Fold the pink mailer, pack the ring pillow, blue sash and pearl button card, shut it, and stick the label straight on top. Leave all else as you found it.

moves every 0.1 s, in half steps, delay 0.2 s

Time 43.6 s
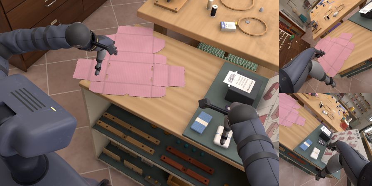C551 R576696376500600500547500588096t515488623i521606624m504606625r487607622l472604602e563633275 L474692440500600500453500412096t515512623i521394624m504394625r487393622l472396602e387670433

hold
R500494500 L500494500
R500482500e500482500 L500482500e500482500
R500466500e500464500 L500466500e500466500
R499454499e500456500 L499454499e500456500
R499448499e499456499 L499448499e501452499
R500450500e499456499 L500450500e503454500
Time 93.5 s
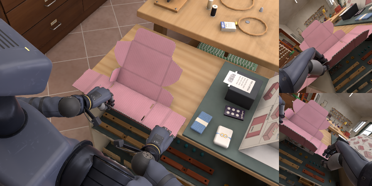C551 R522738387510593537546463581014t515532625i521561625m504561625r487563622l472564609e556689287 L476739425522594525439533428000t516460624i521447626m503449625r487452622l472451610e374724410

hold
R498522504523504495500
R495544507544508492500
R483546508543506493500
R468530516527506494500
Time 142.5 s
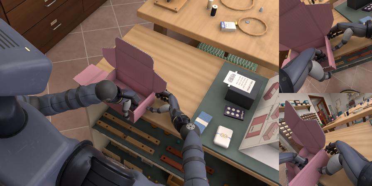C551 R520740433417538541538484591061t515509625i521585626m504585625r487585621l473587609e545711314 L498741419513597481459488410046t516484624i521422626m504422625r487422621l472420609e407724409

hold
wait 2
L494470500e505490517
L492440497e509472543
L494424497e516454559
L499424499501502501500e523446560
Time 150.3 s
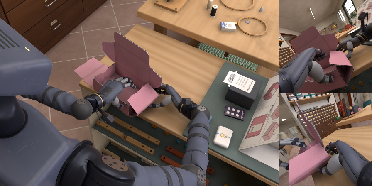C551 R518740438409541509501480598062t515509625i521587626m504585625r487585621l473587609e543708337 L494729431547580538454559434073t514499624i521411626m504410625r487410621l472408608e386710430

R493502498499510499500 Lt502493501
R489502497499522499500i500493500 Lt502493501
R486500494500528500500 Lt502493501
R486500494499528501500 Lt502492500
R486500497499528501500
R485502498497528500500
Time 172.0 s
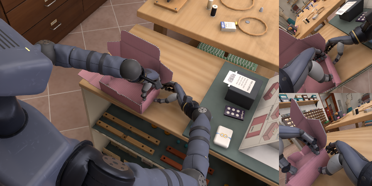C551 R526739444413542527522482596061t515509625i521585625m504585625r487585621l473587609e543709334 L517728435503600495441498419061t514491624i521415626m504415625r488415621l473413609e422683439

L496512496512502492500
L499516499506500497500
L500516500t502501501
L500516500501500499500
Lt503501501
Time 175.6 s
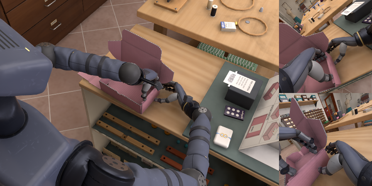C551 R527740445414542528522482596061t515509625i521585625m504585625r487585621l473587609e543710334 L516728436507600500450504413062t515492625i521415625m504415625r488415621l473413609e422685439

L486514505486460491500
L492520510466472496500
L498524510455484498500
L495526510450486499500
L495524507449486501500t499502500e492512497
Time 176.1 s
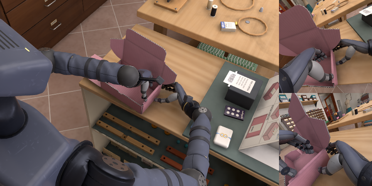C551 R527739444414542528522482596061t515509625i521585625m504585625r487585621l473587609e543709334 L513729436517598488477492403062t517492625i521415626m504415625r488415621l473413609e421690437

L497524506450488502500e497508497
L498522504450490505500t498501500
R497500503 L501520501449496509500t498499500
L504516499456506511500t498499499
R494500503 L509510498473522509500t499498499
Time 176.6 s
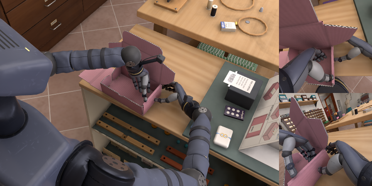C551 R527739444414542528522482596061t515509625i521585625m504585625r487585621l473587609e543709334 L513734436516585449487451414064t516494625i521415626m504415625r488415621l473413609e420692436

R494502503 L511504498488530505500
R494502503 L511500498496524501500
R496500504 L509500498500518500500t500499500
R496500504 L507500499501516499500
R493500504 L507500496500514500500
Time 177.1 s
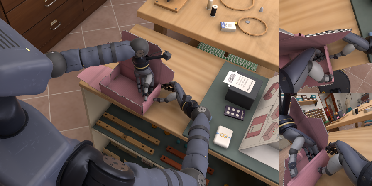C551 R526740445414542528522482596062t515508625i521585625m504585625r487585621l473587609e542710334 L514735435500574433476435428062t514492624i521415626m504415625r488415621l473413609e428689433

Rt501502500 Lt500499500
hold
R494502503500500500500t502503500 Li503499499
Rt502504500
Li503499500
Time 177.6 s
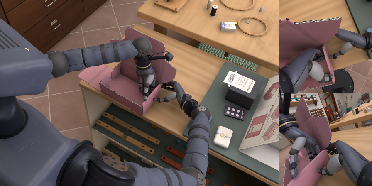C551 R526739446413542527522483596063t514507624i521585625m504585625r487585621l473587609e542709335 L515735435494574433471435430062t514492624i519415625m504415625r488415621l473413609e431688432

Lt501499501i504499501
Rt502504500 L504500496500500497500
Rt502505500 L504500496500496497500
L506502495500494497500
L506506495
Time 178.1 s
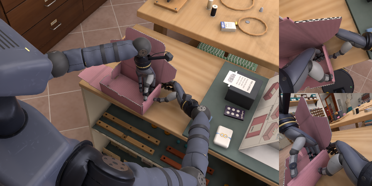C551 R526739446413542527522483596063t514507624i521585625m504585625r487585621l473587609e542709335 L515735435495574433471435430062t515492625i520415625m504415625r488415621l473413609e431688432

L504510496502500496500i504500500
Rt503505500 L504514496
L503516494501500499500
Rt503506501 L505518493501500499500i503497500
L506520492t500494499
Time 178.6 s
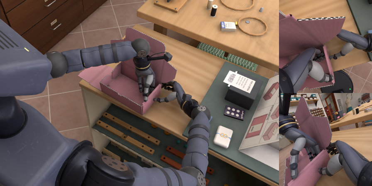C551 R526739445414542527522483596062t514508624i521585625m504585625r487585621l473587609e542709335 L515736436498575434472436428064t516495625i521417625m504415625r488415621l473413609e430689432

L505518490i503495500
Rt504506500 Lt499490500
Rt504506500 Lt499489500i503495500
Lt499489500
Lt499488500i503495501
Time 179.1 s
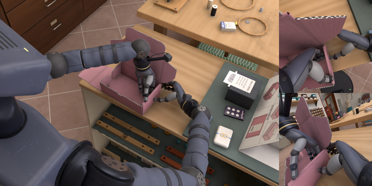C551 R526739445414542527521483596062t514508624i521585625m504585625r487585621l473587609e542709335 L515737436498575434473436428066t516497624i521416625m504415625r488415621l473413609e430689432

Rt504506500i500499500 Lt499487500
L505516493t499486500
hold
Rt505506500 L506514495500500500500t498485500
L507506496491502505500t498484500
L508500500484502512500t499483501e534466493
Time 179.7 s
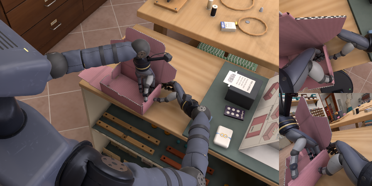C551 R526739445414542527521483596062t514509624i521585625m504585625r487585621l473587609e542709335 L515737435498575434473436428066t516496624i521414626m504415625r488415621l473413609e431689432

L510500502481502512500
R493500501 L510500502484500509500e535464487
R489500497501500501500i500498500 L505502493i504501500e514480498
R486500491501498501500 L499504484497498500500t500494499i504503500e491498508
R481500482500496500500 L493504474t501497499i504504500e477506516
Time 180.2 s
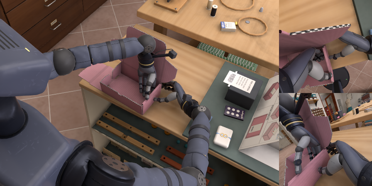C551 R526740445414542527522483596061t515510624i521586625m504585625r487585621l473587609e542709334 L516735436491565425480425437057t514485625i521410626m504415625r488415621l473413609e438681430

R477500475500494500500 L492504467499496499500t501498499i503505500e472508517
R477500472501494501500 L490502463499494499500t501499499i503505500e472512514
R478500476501494501500i500496500 L492502467497496497500t501499500i502506500
R481498482t504504501 L495502474497498497500t502500500
R486498488i501496500 L495502483496496498500t502501500i502507500
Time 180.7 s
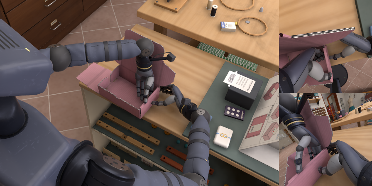C551 R523740440413542524518482597061t515510624i521586625m504585625r487585621l473587609e544710330 L513736430494566425483425436058t514486624i522411625m504415625r488415621l473413609e432682434

R496500490499498501500i501496500 L493500493496490498500t502502500
R503500494 L490498498499484499500t501502500i502507500
R507500496t502504500 L486494502501480499500t501502500
R509500498t500503499i500497500 L480492502503478497500t500502500
R509500498t498499499i500501500 L477492502503476497500t499502500i499498500
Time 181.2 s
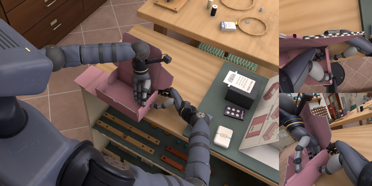C551 R522740436412542522516483597058t518511625i521583625m504585625r487585621l473587609e544710327 L511735427502565424489425435057t516489624i523418625m504415625r488415621l473413609e426685437

R507500499t497496499i500502500 L483494502501480499500t499502500i498496500
Rt497496500i500503500 L490496501500490500500
Rt498497500 L497500500
L500500500500500500500
hold
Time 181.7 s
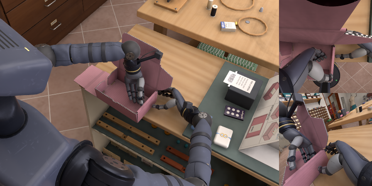C551 R524740436412542522516483597059t516510624i521584625m504585625r487585621l473587609e544710327 L507734428514566427498426433061t515491624i522416625m504415625r488415621l473413609e419687439

hold
hold
hold
R499498499
hold
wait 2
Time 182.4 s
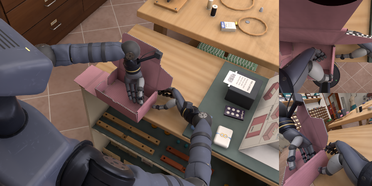C551 R524739436412542522516483597061t515509624i521585625m504585625r487585621l473587609e544710327 L507734428514566427498426433061t515491624i521415625m504415625r488415621l473413609e419687439

L503490497526512495500
L504478496549526491500
L505472493556530490500e498464515
L505474490558530490500
L505476490560528491500
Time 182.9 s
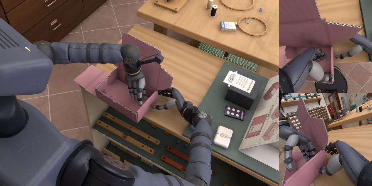C551 R524739436412542522516483597061t515509624i521585625m504585625r487585621l473587609e544710327 L508731428509584447483448416061t515491624i521415625m504415625r488415621l473413609e419682441

L508478490558526493500
L512482486554530494500
L513490485547532498500
L512504489528528501500
L510516493511522503500e507494499
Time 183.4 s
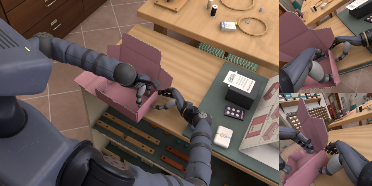C551 R524739436412542522516483597061t515509624i521585625m504585625r487585621l473587609e544710327 L510726427507599490458494409061t515491624i521415625m504415625r488415621l473413609e421676442

L506522497e500500500
L503522500500504500500
L499526499
L497534500
Lt501498501i500499501
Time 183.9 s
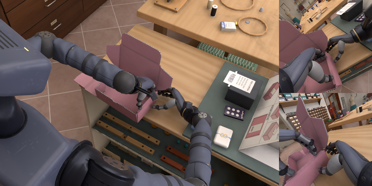C551 R523739436412542522516483597061t515509624i521585625m504585625r487585621l473587609e544710327 L512729426506600498447502415063t514493624i521416625m504415625r488415621l473413609e423674442

Lt501497501
L497534500
Lt502497501
hold
hold
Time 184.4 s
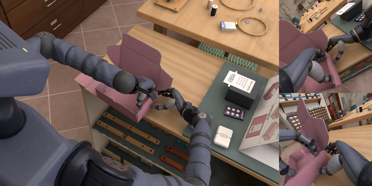C551 R523739435412542522516483597061t515509624i521585625m504585625r487585621l473587609e544710327 L512729426506600498447501416062t514492624i521415626m504415625r488415621l473413609e423675442

R525502486499520501500 L497522503t503497501
R547498465499538501500 L497510503501498501500
R561486457499530501500 L500508500501492501500i501500500
R564474460e525476456 L503508500503488500500
R565472465e524472473 L503508503501486499500
R564476469e519476480 L501508504501486499500
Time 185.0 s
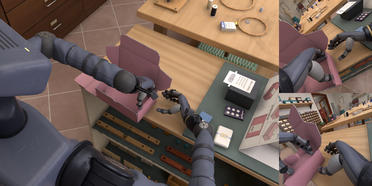C551 R533737429417542538534484593061t515509624i521585625m504585625r487585621l473587609e548708312 L512729426504600498449500414062t515491625i521414626m504415625r488415621l473413609e424675441

R541486479 L501500501501490499500t503497500i499500500
R515496492 L499490501t502497500i499504500m500504501r500504500l500505500
L478472506t500491499i499511499m500511500r500510500l500511500
L451460515501500499500t499500499i500503500m500504500r500505500l500505500e461472525
L425470528503502500500t499488498i500505499m500503499r500505500l499503500
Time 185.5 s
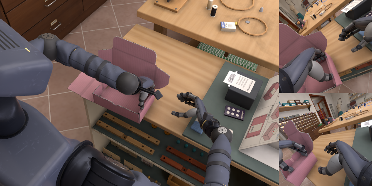C551 R544733423417542538534484593061t515509624i521585625m504585625r487585621l473587609e551705309 L512728426505600499456501410060t517490625i521415626m504415625r488415621l473414609e426675440

L408488538504504502500t499498500i500503500m500503500r500503500l500502500
L399498544504504502500t499496500i500505500
L399502544504504502500t500494500i500504500m500502500l500502500e387488525
L399500544504504502500t502476495i500512498m500505499e387482516
L399498544504504502500t500496500i500502500m500502500e386482506
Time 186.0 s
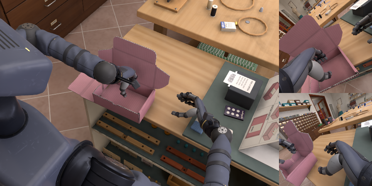C551 R544733423417542538534484593061t515509624i521585625m504585625r487585621l473587609e551705309 L492722434505600502454504411043t515483624i521425625m504424625r488424621l473422609e405671448

L400500542504504502500t499505501i500497501m500501500e381484498
R496494498499500496500 L403502542506504500500e383484488
R471472486488498475500 L408512536510504496500t500507501m500499500
R445450469479496454500t500498500i500501500m500501500r500501500l500501500 L414524527513502491500
R434442463477496448500t500496500i500504500m500504500r500504500l500503500 L424536518516500485500
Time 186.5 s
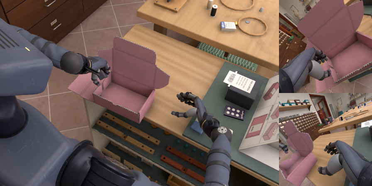C551 R543732423419545537533485593061t515509624i521585625m504585625r487585621l473587609e554701306 L463722448506600508450509414038t515479624i521426626m504426625r488425622l473423609e368667448

R436448466478496452500e549390485 L434542511522498480500
R442454472481494455500l500502499e531420501 L442548507525498477500
R435468489482488451500l500501500e516462532 L445554499529496476500
R422482509485480446500 L445558485534494475500
R411494530487472441500t500493500i500507500m500507500r500507500l500506498 L450560469537492475500
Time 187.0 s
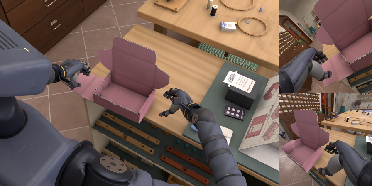C551 R527720414447582520522491597068t515505624i521588625m504589625r487589621l473590609e565677304 L444733452522594526454534418039t515480624i521425626m504426625r488425621l473423609e345674436

R406504545487464439500l500506498 L458558457539490478500e504568475
R414514551490466444500t500494500 L465556450542488478500e523578481
R430524551492474459500 L467554449541488476500
R450534549495486477500 L476540459530490483500
R467538547 L491516478
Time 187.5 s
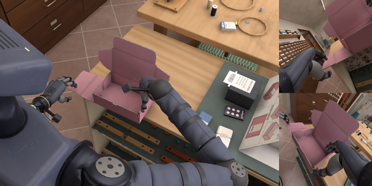C551 R507720422490599502494497600081t515499624i521595625m504595625r487595622l473596607e562681331 L433746445535575556470566431039t515480624i521425626m504426625r488425621l473423609e344687430

R484532533501498499500
R495516515 L503500503500500500500
hold
hold
hold
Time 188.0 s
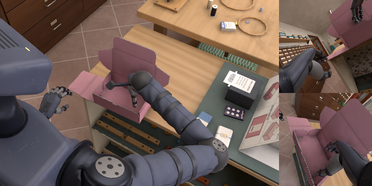C551 R499728432500600500487500599083t515498624i521595625m504595625r487596621l473596607e555685345 L430751440539564566478576439039t515480624i521425626m504426625r488425621l473423609e348696427

hold
R496534498500498500500 L501532499510496496500
R493568495500494500500e492524491 L501562499517492492500
R493580495500494500500 L507564505517492492500
R496570498500496500500 L513546518513492494500
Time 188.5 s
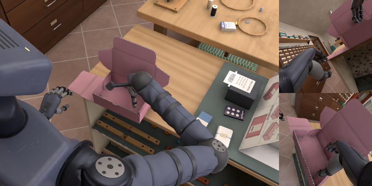C551 R499733431500600500486500599083t515498624i521595625m504596625r487596621l473596607e554687345 L430755440538560570481580443039t515480624i521425626m504426625r488425621l473423609e352702425

R496554498500496500500 L521526535e532520503
R499534499 L525506548e522498515
R499518499 L518488546500500500500e506486519
L506476533
Rm501502501 L499458520494500500500m500499500
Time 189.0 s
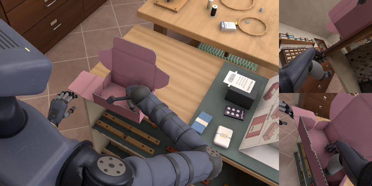C551 R498746431500600501482499598083t515497624i521595625m504594624r487596621l473596607e552692343 L434763447537553576486585448039t515480624i521425626m504426625r488425621l473423609e359707424

L497440508487502498500
L500428497479502492500
Rt499500500 L508422490471506489500e460442515
Rm502502501 L519422488462514486500e457432515
Rt499499500 L526426487455522484500e453426508
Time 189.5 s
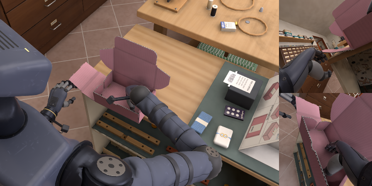C551 R498746431500600501483499598082t515498624i521595625m503595625r487596621l473596607e552692343 L435750451539558571488580441039t515480624i521426626m504426625r488425621l473423609e352698428

Rm502502502 L529434490454528488500i500499499e449420503
L530442494456534494500e449416498
L529456506459542505500
Rm502502501 L525468512461548517500
L521474514468544518500
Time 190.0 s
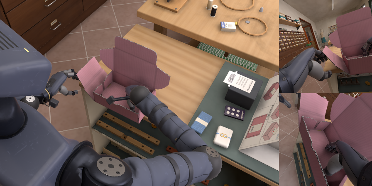C551 R498746431500600502483499598082t515498625i521595625m504596625r487596621l473596607e552692343 L442732446557574534480553418040t515481624i521426625m504425625r488425621l473423609e339678430

L521478514475538514500i501499501
L522482512482540513500
L528484513499548514500
Rt498499499 L536484510512556513500
L541488509518556514500i501495500
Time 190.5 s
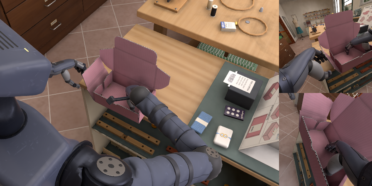C551 R498746431500600502483498599082t515498625i521595625m504595626r487596621l473596607e552692343 L447726447550586491442525423039t515481624i521428625m504425625r488425621l473423609e334662430

L541490509519552512500i502494501
Rm502502500 L528494507518544511500i502493501
Rt500500501 L514498506514532506500i501494501
Rt500500501 L508504500511524503500i501494500e543458515
L507506496508524503500e528482510
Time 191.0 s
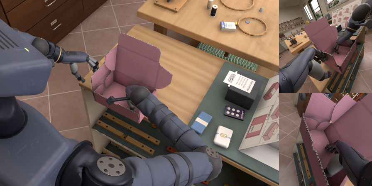C551 R498746431500600502483498598084t514497624i521595625m505596625r487596621l473596607e552692343 L455722449534593484410526465039t515481624i521427626m504425625r488425621l473423609e352639442

L506506495508524503500e524492508
Rt501500500 L509506492510532505500e528488510
R502516496m500501501 L515508492515546505500i500498500
Rt502501500 L519512491522556507500t500502500i500495500m500498500r500498500l500498500
L523512495525560510500e569482519
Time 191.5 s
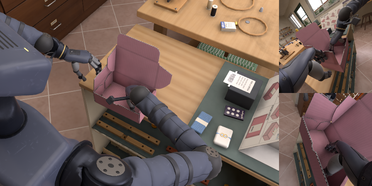C551 R498746431500600501482499598084t513497624i521595625m505596625r487596621l473596607e552692343 L456722449529594485405528487041t515481624i521424625m504425625r488425621l473423609e358636444

Rt503503500m499503501 L526514498523558517500i501493501e573484517
Rt504504501 L531516493520548522500m501497501e584484515
Rm498503501 L534520490516534526500t500495500i501502501m501503501r500505500l500505500e587480510
Rt505504501 L534526490512518525500i500504500e583484505
Rt505504501 L531532496509508519500t500495500i500504500m500505500r500505500l500505500e566496504
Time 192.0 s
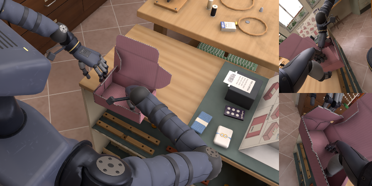C551 R498746431500600502482498598085t513496624i521595625m505595625r487596621l473596607e552692343 L462724448511599495410513541042t515482624i521424625m504425625r488423621l473421609e379630448

Rt505504501m498503501 L527534505507502510500t500492499i500504500m500502499e542518508
Rt505504501 L521534514t501482496i500509499m500504499e524536511
Rt505504501 L515538513t502477493i500511497m500506498r500501500e509540510
Rm498502501 L509540510t500506501i500497501m500500501e504542510
L504544504t499511502e501546510
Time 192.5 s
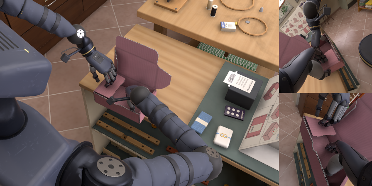C551 R498746431500600502481499598084t514497624i521595625m504597625r487596621l473596607e552692343 L468730448500600500412500547025t515471623i521432625m504430625r488429621l473427609e388632449

Rt505503501m499501501 L504554504499500501500t497513503i500493502m500495502e500548508
L500548506t499506501i500497500e500538506
Rm500501501 L495534507t500496501i500502500r500505500l500505500e496530504
L494520505499500499500t500493500i500502500m500501500
L494510508497500497500t500493500i500501500r500499500l500505500
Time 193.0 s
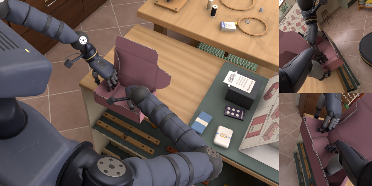C551 R498746431500600502481498598083t515497625i521595625m504596625r487596621l473596607e552692343 L469738449500600500412500547035t515479625i521428626m504428626r488429621l473427609e388642451

Rm499501501 L494506508496498496500t500493500r500498500l499505500
Rt504503500 L494506508497498494500l499505500
Lt500495500l499505500
Lt500494499m500501499l500499500
Lt500494499l500499500
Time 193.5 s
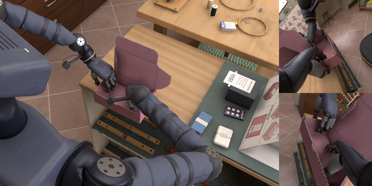C551 R498746431500600502481498598083t516498625i521595625m504596626r487596621l473596607e552692343 L467740450504600498412504547026t515469625i521429626m504428626r488429622l473434609e384647451

Rm499500500 Lt500495500
Rt502503500 Lt500497499i500504499m500502499r500501500
Lt502481492i499513497m500507498r500503499
Rm499499501 Lt504467483i499521494m500511497r500505499l500501500
Rt502504501 Lt506461477i499524492m500513496r500507498
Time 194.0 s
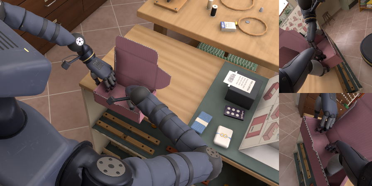C551 R498746431500600502481498598084t516498624i521595625m504597625r487596621l473596607e552692343 L467741450505600499412505547020t515464625i521429625m504428625r488429622l473433609e383647451

Rt501504501 Ll500502499
Rm500499501 Ll500503499
Rt501504501 L500502506497500500500
Rm500499501 L500502506495500494500l499503500
L500500503492498488500
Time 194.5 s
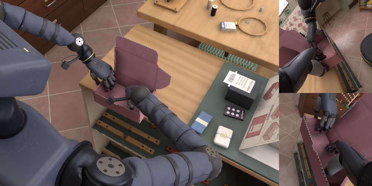C551 R498746431500600502482498598084t516497624i521595625m504596625r487596621l473596607e552692343 L467741451505600498412505547011t515460623i521434624m504433624r487433620l473435609e382648451

L501496501492500485500t505469482m500506499r500502500l499504500
Rt501505501 L501496501491500484500i499516494l500505499
L501494501492498485500i499517494r501503500l500506499
Rt500505501 L503494503495498491500t505468481r501504499
Rm501500501
